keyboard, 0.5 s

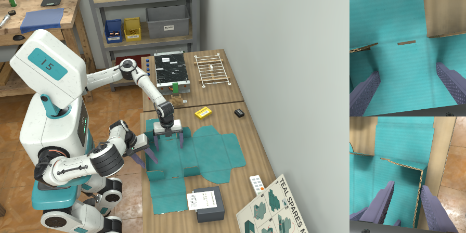R -175 1125 878, 38 92 4, -92 38 -10, 52. L -91 1197 1032, 0 100 0, 99 0 12, 110. Base. Camera 1212, -4 69 72, 100 5 0

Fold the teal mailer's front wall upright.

R> a19 f50 w78 i20 q4 j22 x36
